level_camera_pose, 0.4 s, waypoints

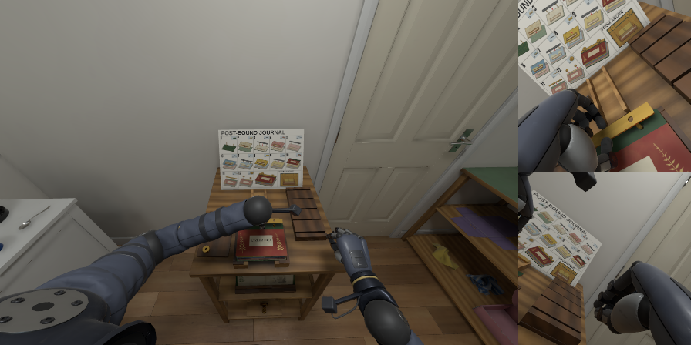R 227 503 291, -2 69 72, -2 -72 69, 0, tips 15 41 124, 21 51 126, 4 50 125, -12 50 121, -28 53 109. L 10 539 381, 0 100 0, 2 0 -100, 6, tips 18 -32 107, 18 -60 108, 7 -44 64, -10 -42 57, -22 -41 53. Base. Camera 632, 0 63 78, 100 0 0
R557626323498569572498428569000t500500500i500500500m500500500r500500500l500500500 L502635345500600500502500400006t500500500i500500500m500500500r500500500l500500500 B500500500

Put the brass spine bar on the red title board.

Rt500503499i500497499m500499499r500501500 L503638344501600502504502400000t500497498i500504498m500500501r501501501l501501500 B500500499
